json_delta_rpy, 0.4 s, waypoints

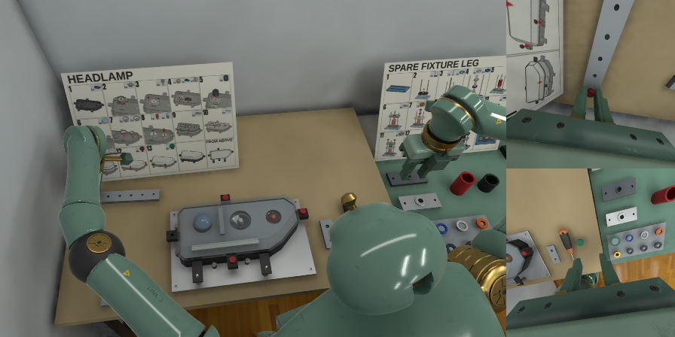R 376 -282 208, 1 -1 -100, -23 -97 0, 32. L 692 426 34, 4 17 -98, -96 26 1, 14. Base. Camera 72 259 902, 52 -24 -82, -37 -93 4

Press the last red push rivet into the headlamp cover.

{"right": {"position": {"x": -0.1, "y": 0.0, "z": 0.1}}, "left": {"position": {"x": -10.9, "y": -7.1, "z": 25.6}, "rotation": {"roll": 0.0, "pitch": 0.1, "yaw": 7.8}, "grip": 0.00}}
